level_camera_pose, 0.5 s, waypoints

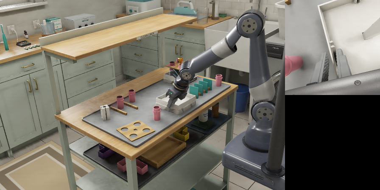R 103 706 1385, -33 89 31, 69 0 73, 17. Base. Camera 761, -2 42 91, 100 5 0
R526677596467589531569500573017 B500500500

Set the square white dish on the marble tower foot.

R527669594467589530568500573017
